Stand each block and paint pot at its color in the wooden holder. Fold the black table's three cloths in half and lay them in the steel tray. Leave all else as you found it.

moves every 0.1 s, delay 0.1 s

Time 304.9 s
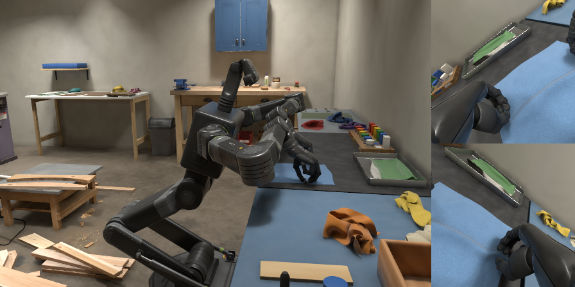C513 R580613565504600506598497483012t516536622i523564625m506563624r490539563l478539557e527577492 L588614615502600493401503517000t517458622i523446624m506443624r490458558l479459553e594560695

Rt499484503i500506501m500507503 Lt500495498m500504499r500499498
Ri500502501m500506503r500501502 Lt500494498i499501500m500505499
Rt499485502l501500501 Lt500487495i499505499m500508498
Rt499490502i500499500m500503502 Lt501485494i499506498m500509497
Rt500498501i500497499m500501501 L498504501
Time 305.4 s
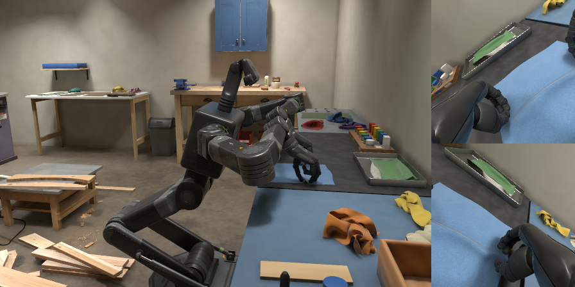C513 R580613565504600506598497482019t515531623i524568626m506563625r490540566l479539559e527577492 L588614615502600493401503517000t517457622i523447624m506444624r490457556l478459551e594560695

Rt501508498i499492498m500497499r500500498l500500499 Lt501485494i499505498m499510497
Rt501517495i499489497m500493497r500500497l500500497 L498503500
R498503500t502519493i499490497m500491496r500500497 Lt501485493m499510496
Rt501514495m500491497r500500497l501500497 Lt501484493i499505498m499511496
R498502501i499496499r500500497
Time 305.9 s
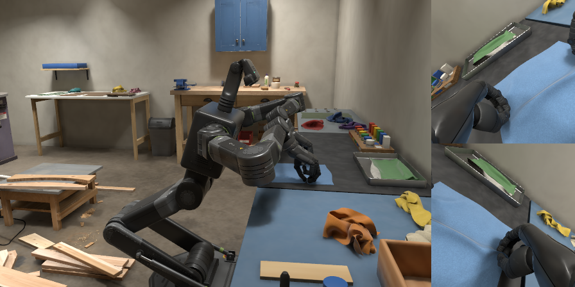C513 R580614565504600506598498483000t516544620i523558623m506560622r490540563l479540556e527577492 L588613615502600493401503517000t517457622i523448624m506444624r490457556l478459551e594560695

R498503501t501508497i499495499r500500497l501501498
Rt501509497m499493499r500500497l500500498 Lm500510496
Rt501508498l500500498 Li499505498
R498504501t501508497i499494498r500501497l500500498 L497504502
Rt501510496i499492498m500491498l500501498
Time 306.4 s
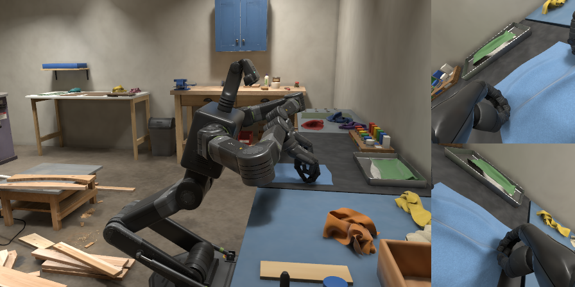C513 R580614565504600506598497483000t516544621i523558624m506559623r491540559l479540553e527577492 L588613615502600493401503517000t517456622i523448623m505444624r490457556l478459551e594560695

Rt501511496
Rr499501499l500501499
Rt501512495i499492497m499491497
R497504501t501513495i499491497r499501499l500501499
Rr500502499
hold
Rm499490497
hold
hold
R497504500m500490496
Rt501514494
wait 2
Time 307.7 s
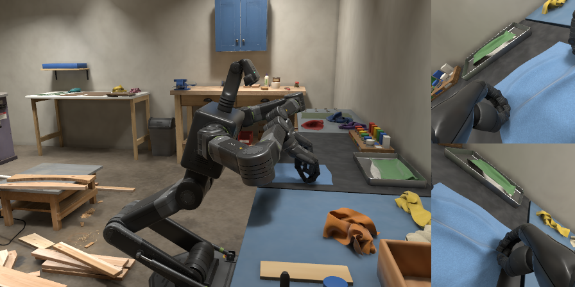C513 R580613565504600506598497483000t516544622i523558625m507558624r490543556l478542551e527577492 L588613615502600493401503517000t517456622i523448624m506444624r490457556l478459551e594560695

R498503501 L497501501
L497499501501500502500
R497502501 L498496501t500490496i499503499m500508497r500501502l500501501
R497501501 L499494501500501502500t499502500i500497501m501501500r500501503l500501503
R498500501 L499494501t498509502i501493502m501497501r500502508l500501505
R498499501i499490496 L499495501500500501500t499510502m500496500r500501505l501501504
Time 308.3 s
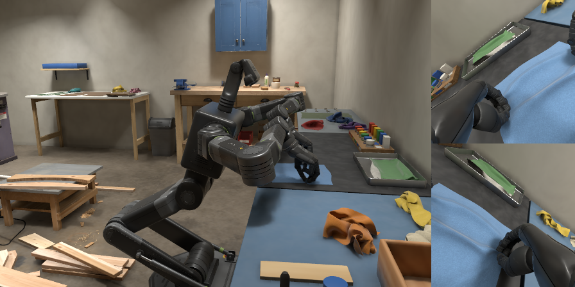C513 R580613565504600506598497483000t516544622i523558625m507558624r490543556l478542551e527577492 L588612615500600494402501517000t516457622i523446624m506444625r490458559l478460553e594560695

R498498501 L499496501t499512502i500492501m500493501
R498497501m499490496 L499496501t500505501i500497500m500497500r500500502l500500502
R499496501t501514494 Lt500506500i500494500m500494500l500500502
R500496501 L499498502t500502500i500498500m500498500r500500502
L499498502t500506500i500494500m500494500r500500502l500500502
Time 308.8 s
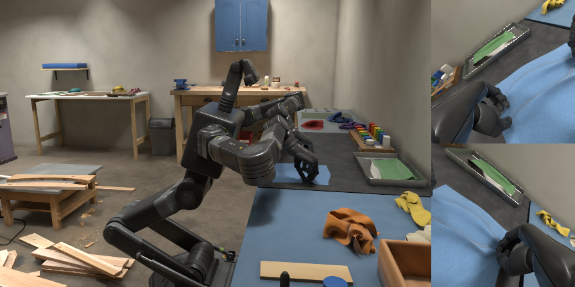C513 R580612565503600506598498483000t517544622i524557624m506555624r490543556l478542551e527576492 L588611616499600494401500517020t515471624i524436626m506436625r490459565l478460558e593559696

R500497500t501514494 Lt500502500i500498500m500498500
R499496501 L499497501t500506500i500494500m500494500
R499496501 Lt500502500i500498500m500498500l501501500
R500496501 L500497501t500507500i500494500m500494500
R500496500 L500498501t500502500i500498500m500498500
